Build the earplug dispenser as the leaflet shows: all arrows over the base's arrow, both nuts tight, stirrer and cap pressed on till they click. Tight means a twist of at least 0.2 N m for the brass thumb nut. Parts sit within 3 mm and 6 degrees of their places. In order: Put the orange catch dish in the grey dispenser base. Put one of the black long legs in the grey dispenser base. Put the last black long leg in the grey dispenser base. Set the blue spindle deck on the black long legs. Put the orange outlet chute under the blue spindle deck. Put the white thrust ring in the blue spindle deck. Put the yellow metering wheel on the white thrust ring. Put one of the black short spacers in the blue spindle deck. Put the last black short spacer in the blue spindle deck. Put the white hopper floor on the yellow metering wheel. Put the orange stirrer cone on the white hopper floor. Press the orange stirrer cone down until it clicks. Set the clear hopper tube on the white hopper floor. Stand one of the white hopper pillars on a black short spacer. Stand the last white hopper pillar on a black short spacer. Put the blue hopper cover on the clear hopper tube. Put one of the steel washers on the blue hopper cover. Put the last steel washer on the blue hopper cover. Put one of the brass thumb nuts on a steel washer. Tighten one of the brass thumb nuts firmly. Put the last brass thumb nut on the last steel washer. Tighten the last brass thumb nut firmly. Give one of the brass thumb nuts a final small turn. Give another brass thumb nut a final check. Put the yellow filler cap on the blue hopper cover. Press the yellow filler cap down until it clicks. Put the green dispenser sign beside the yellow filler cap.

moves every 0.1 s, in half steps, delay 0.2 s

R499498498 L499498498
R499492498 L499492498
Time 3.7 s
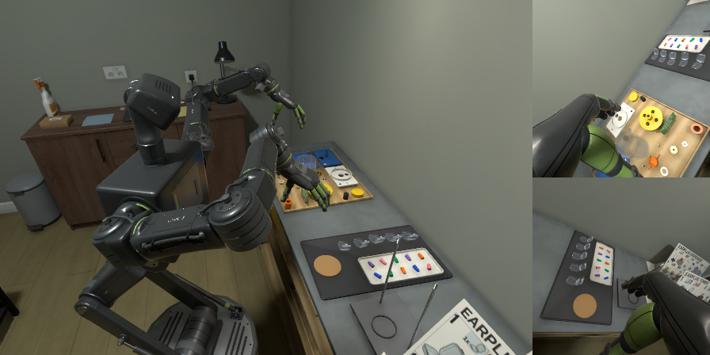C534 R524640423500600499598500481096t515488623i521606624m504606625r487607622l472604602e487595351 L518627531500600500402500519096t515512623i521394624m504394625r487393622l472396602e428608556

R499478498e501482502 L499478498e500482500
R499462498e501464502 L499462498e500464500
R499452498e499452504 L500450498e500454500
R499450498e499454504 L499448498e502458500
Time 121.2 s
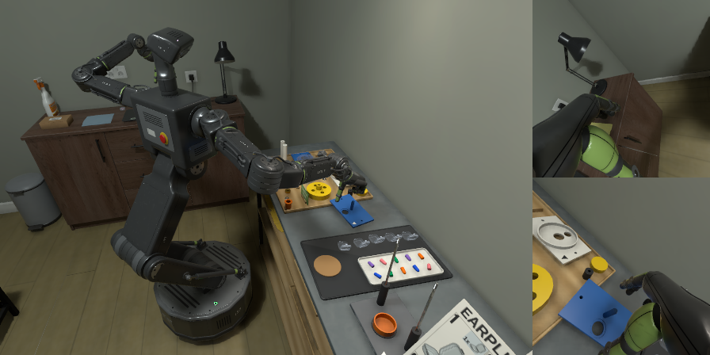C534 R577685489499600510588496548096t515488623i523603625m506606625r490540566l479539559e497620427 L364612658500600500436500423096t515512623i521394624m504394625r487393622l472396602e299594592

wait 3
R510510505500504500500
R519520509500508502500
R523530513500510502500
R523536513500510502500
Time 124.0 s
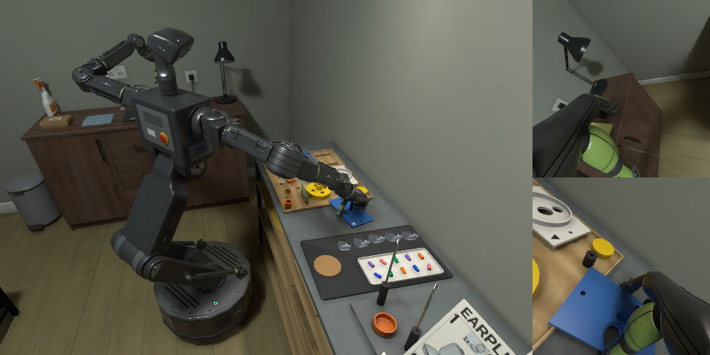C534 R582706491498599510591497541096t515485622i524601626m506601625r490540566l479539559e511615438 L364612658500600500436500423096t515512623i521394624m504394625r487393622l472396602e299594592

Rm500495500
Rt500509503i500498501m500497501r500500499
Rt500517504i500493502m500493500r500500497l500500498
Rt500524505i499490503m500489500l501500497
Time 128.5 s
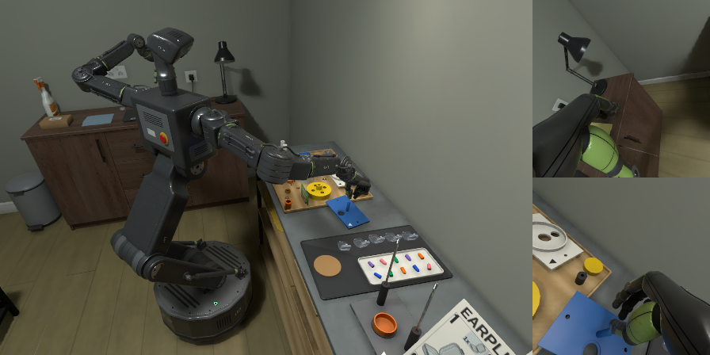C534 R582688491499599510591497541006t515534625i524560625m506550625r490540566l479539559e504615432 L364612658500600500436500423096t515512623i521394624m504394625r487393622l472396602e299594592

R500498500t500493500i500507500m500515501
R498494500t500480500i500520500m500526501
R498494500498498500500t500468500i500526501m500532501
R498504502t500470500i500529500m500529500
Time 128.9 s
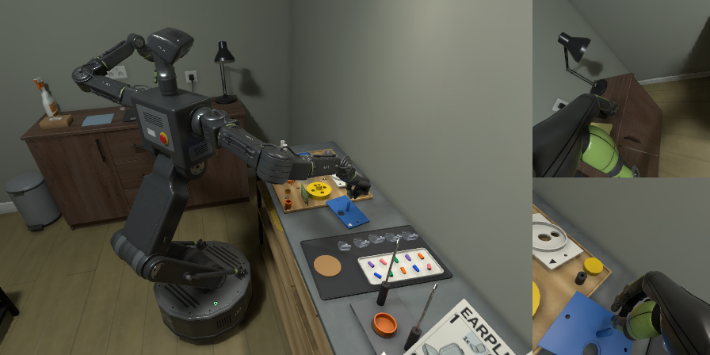C534 R582687491499599510591497541017t515531625i524563626m506562626r490540566l479539559e504615431 L364612658500600500436500423096t515512623i521394624m504394625r487393622l472396602e299594592

R500512502m500519499
Ri500511499
R500502500
hold
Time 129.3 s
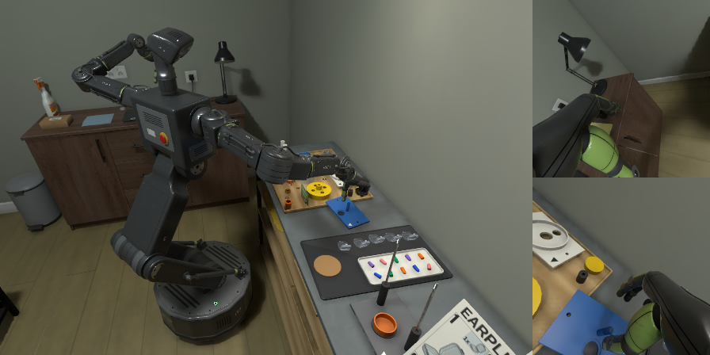C534 R581689491499600509591497542073t515503625i524590626m506590626r490540566l479539559e504615432 L364612658500600500436500423096t515512623i521394624m504394625r487393622l472396602e299594592

hold
R500508502
R502520502
R502530502
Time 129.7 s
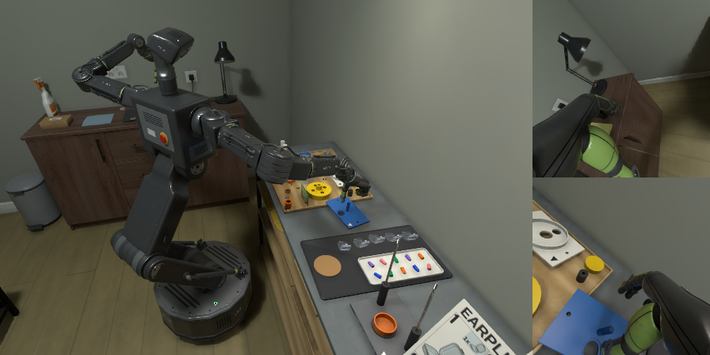C534 R581689491499600509591497541076t515501625i524592626m506592625r490540566l479539559e505615432 L364612658500600500436500423096t515512623i521394624m504394625r487393622l472396602e299594592

R500536502
R500540502
R500540502
R500538502
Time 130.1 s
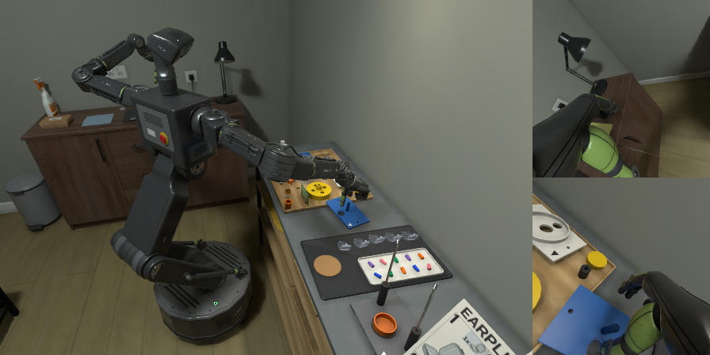C534 R581696491499600509591497542076t515501625i524592626m506592625r490540566l479539559e508615434 L364612658500600500436500423096t515512623i521394624m504394625r487393622l472396602e299594592

R500536500
R500526502
R500516502
R500508500
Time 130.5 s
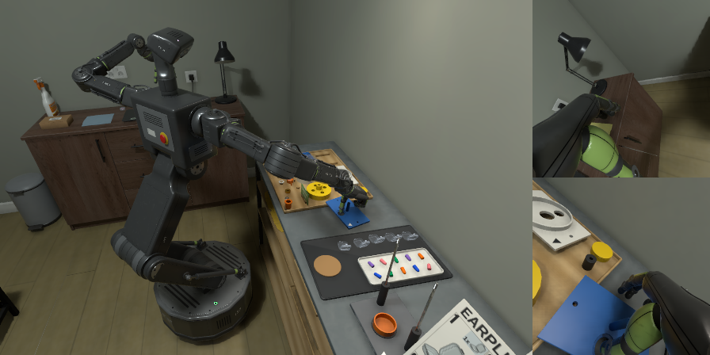C534 R581704491499600509591497542076t515501625i524592626m506592625r490540566l479539559e511615437 L364612658500600500436500423096t515512623i521394624m504394625r487393622l472396602e299594592

hold
hold
hold
Rt500503500i500496500m500495500
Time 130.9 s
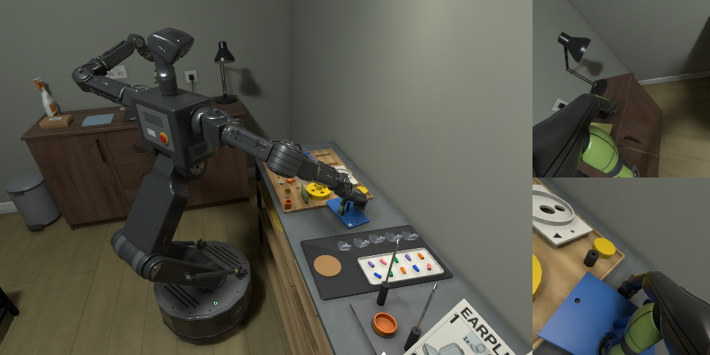C534 R581706491499600509591497541076t515501625i524592626m506592625r490540566l479539559e512615438 L364612658500600500436500423096t515512623i521394624m504394625r487393622l472396602e299594592

hold
Rt500503500i500496500m500495500
Rt499503500i500496500m500495500
Rt499503500i500496500m500495500
Rt500503500i500496500m500495500
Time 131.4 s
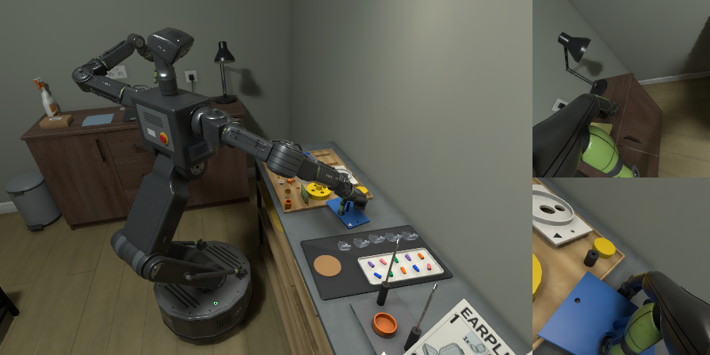C534 R581706491499600509591497541068t515504625i524587626m506586625r490541566l479539559e511615438 L364612658500600500436500423096t515512623i521394624m504394625r487393622l472396602e299594592

Rt500503500i500496500m500501500
Rt500498500i500495500
Rt500499500i499500500m500499500
Rt501511500i499495500m500493499r500500499l500500499
Rt501524498i499491499m500488498r500500497l500500497
Rt502531496i499486498m500486497l501500497
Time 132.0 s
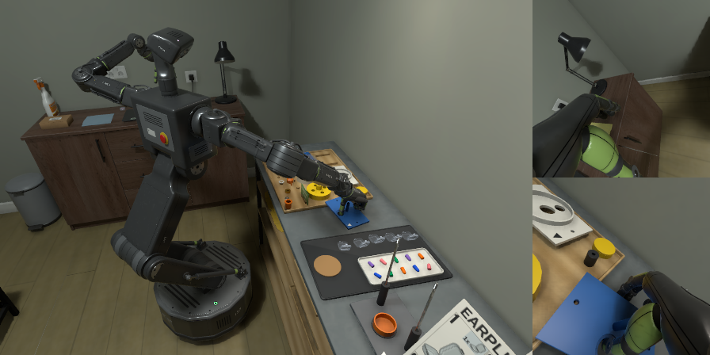C534 R581706491499600509591497541065t515504625i524583626m506584625r490540566l479539559e511615438 L364612658500600500436500423096t515512623i521394624m504394625r487393622l472396602e299594592

Rm500486497r500500497
Rt502530496i499484498m500484497r500500497l501501497
Rt501529496
Rr500500497
